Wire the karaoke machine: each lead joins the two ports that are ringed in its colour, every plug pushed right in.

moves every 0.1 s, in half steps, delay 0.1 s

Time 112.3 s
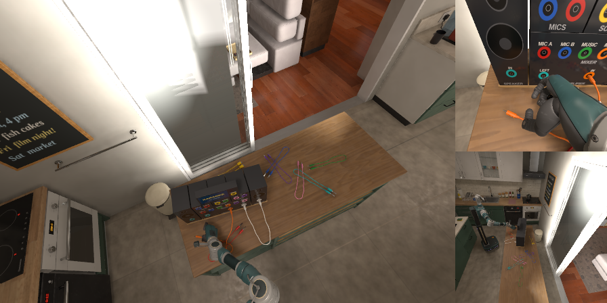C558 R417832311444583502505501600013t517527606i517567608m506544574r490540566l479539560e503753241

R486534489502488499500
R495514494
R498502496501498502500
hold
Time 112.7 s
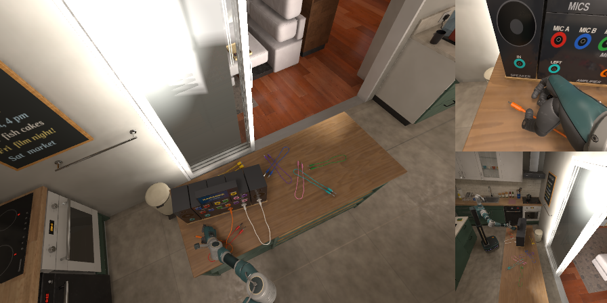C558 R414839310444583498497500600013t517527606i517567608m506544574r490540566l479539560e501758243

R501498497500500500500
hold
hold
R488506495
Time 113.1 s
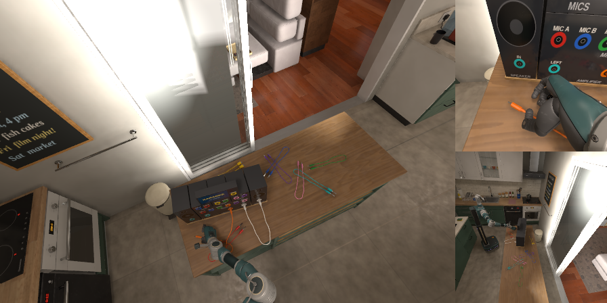C558 R415839310444583498497500600013t517527606i517567608m506544574r490540566l479539560e501758243

R474514493500498500500
R462524492500496500500
R462528490500494500500
R473526491
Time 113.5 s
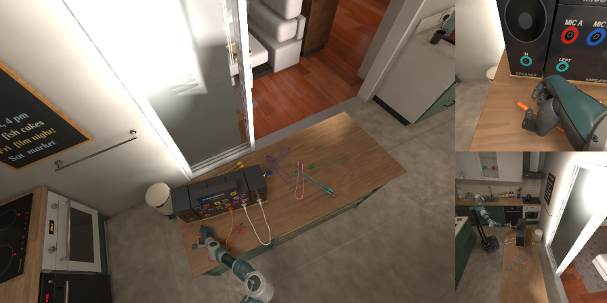C558 R409842309444583497495500600013t517527606i517567608m506544574r490540566l479539560e498762245

R486518494
hold
hold
hold
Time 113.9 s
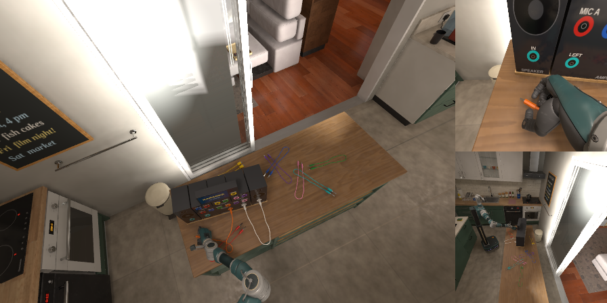C558 R406846308444583496494500600013t517527606i517567608m506544574r490540566l479539560e496766246

hold
hold
R503500496
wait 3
R500500496
R500504496
R500506496
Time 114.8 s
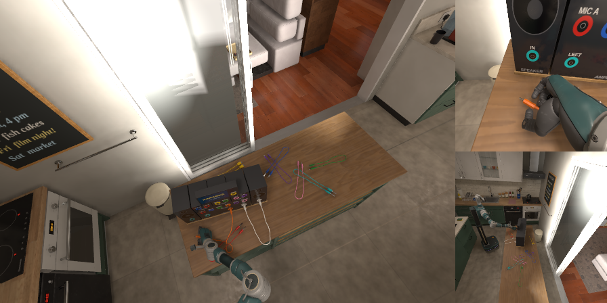C558 R406846308444583496494500600013t517527606i517567608m506544574r490540566l479539560e496766246

R501506497
R501506497
R501508497
R501498497r500500501
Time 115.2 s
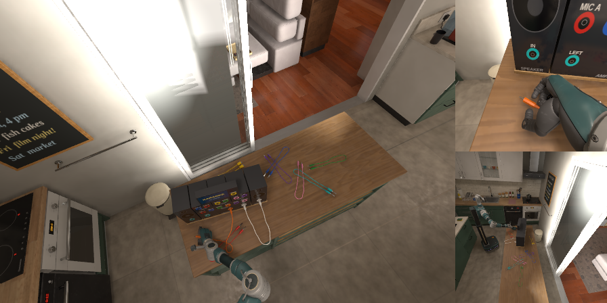C558 R406847308444583496494500600013t517527606i517567608m506544574r490540566l479539560e495766246

Ri500499500
hold
hold
hold
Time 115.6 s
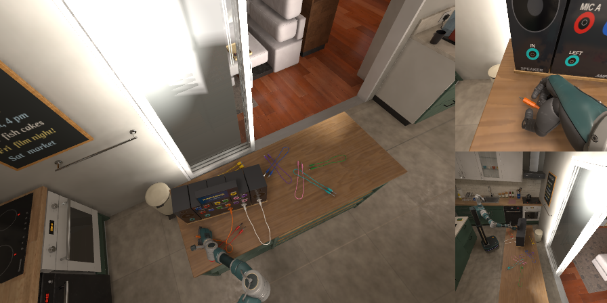C558 R406847308444583496494500600013t517527606i517567608m506544574r490540566l479539560e495766246

hold
Rt500504500i500496500
Rt501505500i501495500
Ri501495500
Ri501495500
Rt500502500i501495500
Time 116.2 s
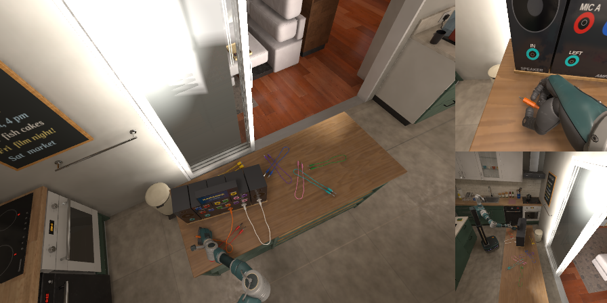C558 R406847308444583496494500600007t518531606i518562608m506544574r490540566l479539560e495766246

Ri500495500
Rt499503500i500495500
R500500496t500499499i500499499
R500504496t500502498i500497497m500500499r500500498l500501499
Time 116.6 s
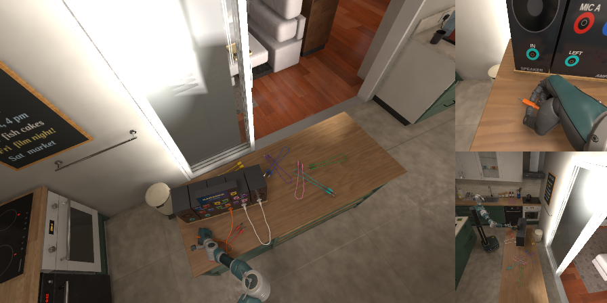C558 R406847308444583496494500600002t518533607i518557609m506544574r490540566l479539560e495766246

R500506496t501506497i501494496m500500497r500500497l500500497
R500506496t501508497i502493496l501500497
R500506496t501507497i502493496m500500497r500500497l501500497
Ri501493496m500500497r500500497
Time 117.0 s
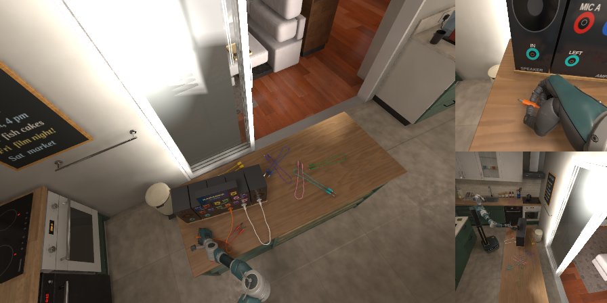C558 R407847308444583497494500600001t518534605i519556607m506544571r490540564l479539557e495767246

R500506496t501508497i501491496m500500497r500500497l500500498
Rm500500497r500500497l500500498
Rm500500497l500500498
Rm500500497r500500497l500501498
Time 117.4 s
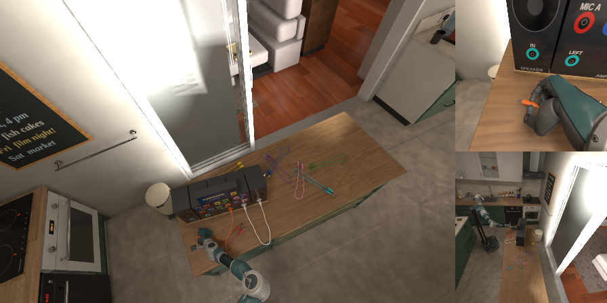C558 R407847308444583497494500600000t518535605i520556608m506544568r490540561l479539555e495767246

hold
R498506496500500500500i500491495m500501497r500501498l500501498
hold
hold
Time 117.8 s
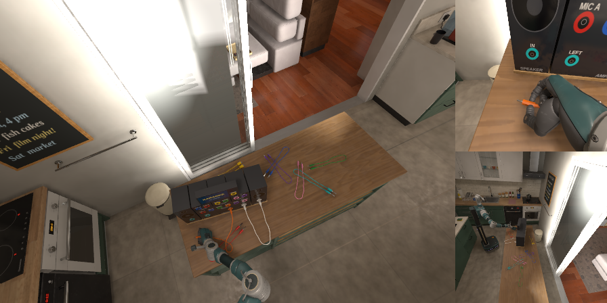C558 R406847308444583497494500600000t518535605i519556608m506544564r490541558l479540552e495767246

R500496496r499501499l500501499
R500492496t502512494i503488493
R501482497500502500500t502513493i503487492r500501499
R505470497501504502500t501509495i502490494r500501499
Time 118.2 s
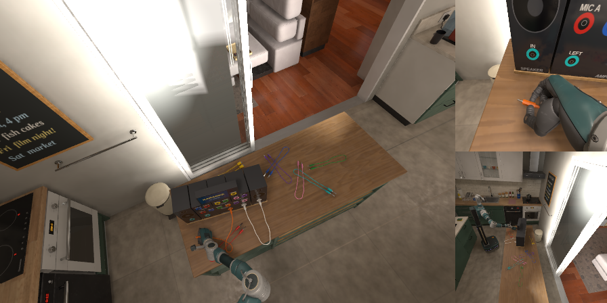C558 R406847308444583496494500600000t518535606i519556608m506545563r490542557l478541551e495766246

R516462501501512502500t500505498i501494497
R527462504500520500500r500501499
R538464510500530500500t501505498
R547466512500536500500
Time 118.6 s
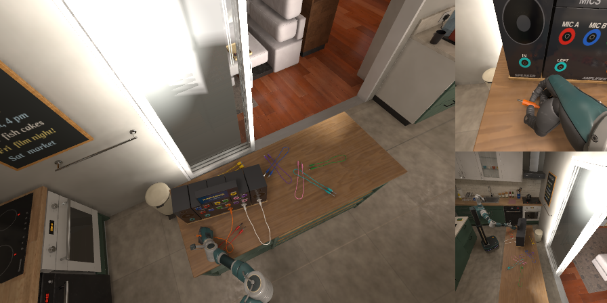C558 R410840310444583502504500600001t517535606i519556608m506545563r490543556l478542551e498762245

R549468513500540500500
R549466513500540500500
R549464513502540499500
R549466513502538499500
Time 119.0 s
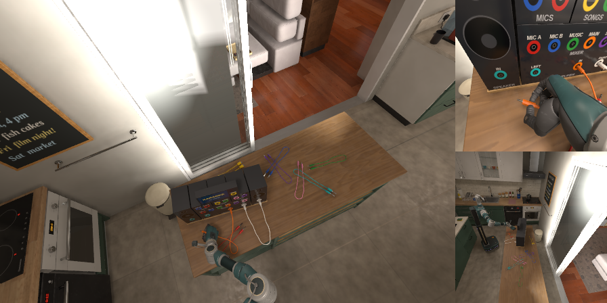C558 R421833314447583518532500595001t518535606i519556608m506545563r490543556l478542551e501757243

R547466514500538500500
R549468513500540500500
R552468514500540500500
R555470515500540500500
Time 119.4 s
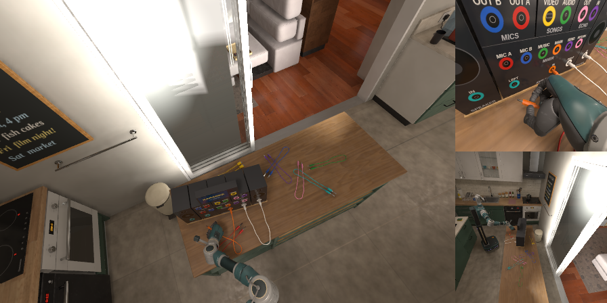C558 R431827318454583532557500582001t518535606i519556608m506545563r490543556l478542551e503753242

R558472518500540500500
R558474518500540500500i502493496
R560474517500540500500
R560472517500538500500i501493496
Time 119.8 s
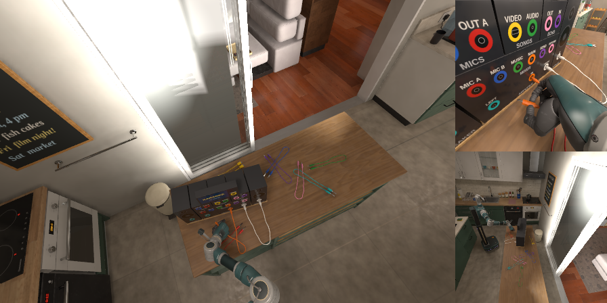C558 R443821322465583543578500563001t518535606i519556608m506545563r490543556l478542551e504752241

R558472518500538500500
R559474520500540500500
R555476520500538500500
R547478523499534498500
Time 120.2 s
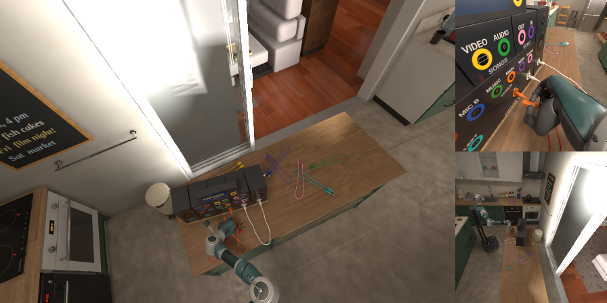C558 R456816327478583551592501539001t518535606i519556608m506545563r490543556l478542551e504752241

R532484529499524498500
R514490533502516499500
R503494528
R496496520
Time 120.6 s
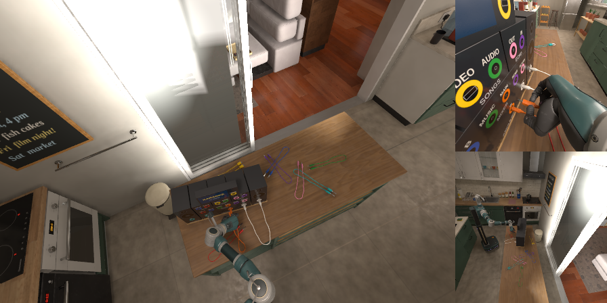C558 R462814334486583554597500524001t518535606i519556608m506545563r490543556l478542551e501756243

R498496510500500500500
hold
hold
hold
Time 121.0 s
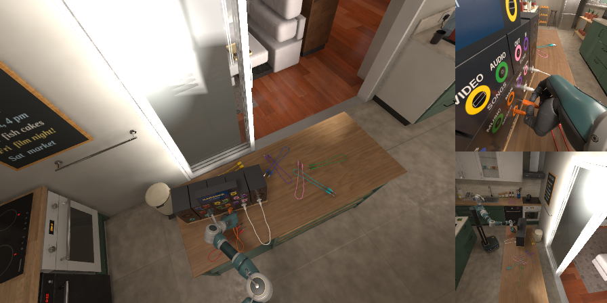C558 R461813336487583554597500524001t518535606i519556608m506545563r490543556l478542551e499758244

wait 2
R498498501497498499500
R499498507495494498500
R498498510495492498500
R500496509495494498500
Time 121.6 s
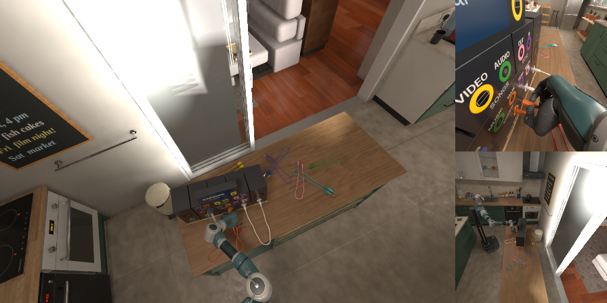C558 R461813337486584552596500527001t518535606i519556608m506545563r490543556l478542551e498759245

R499496507
R499498507
R498498505
R498498505
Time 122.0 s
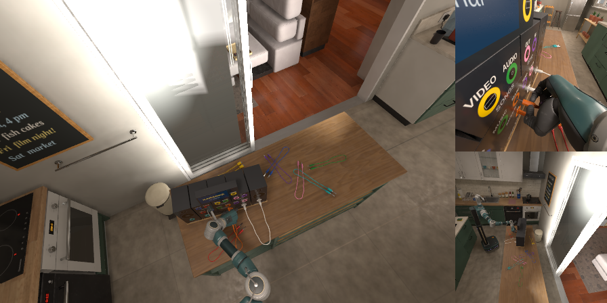C558 R461813340485586550596500528001t518535606i519556608m506545563r490543556l478542551e497760245

R498498505
R496498506
R496498506
R497498508t501506498i502492495
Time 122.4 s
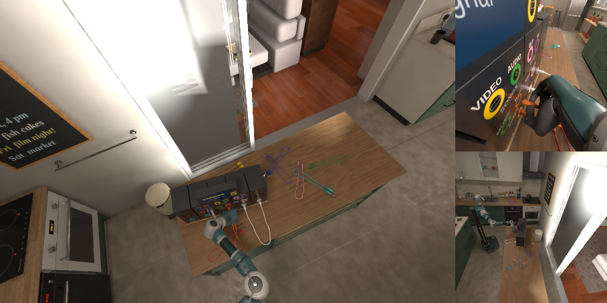C558 R460813341486586550596500528001t517535606i519556608m506545563r490543556l478542551e496762246

R501498497t502508497i502490494
Rt502509496i502490493
Rt502510495i502489493
hold
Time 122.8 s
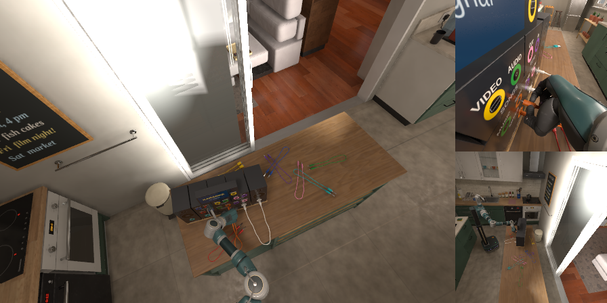C558 R460813341485586550596500528001t517535606i519556608m506545563r490543556l478542551e496762246

R498496496
hold
Rt502511495i500488492
Rt502512494i499487491
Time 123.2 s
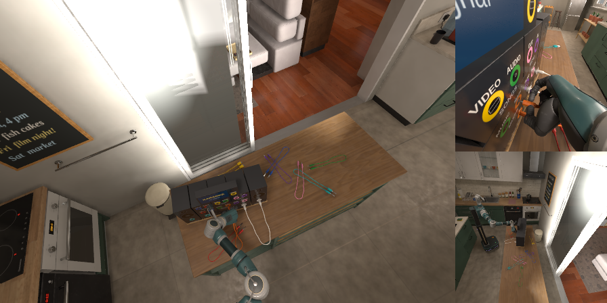C558 R461813341486586550596500528001t517535606i522556608m506545563r490543556l478542551e496762246

Rt503517491i502483488
R497496499t504520489i505481486
R495496498t504522486i504478483
R495494498t504524485i505477481
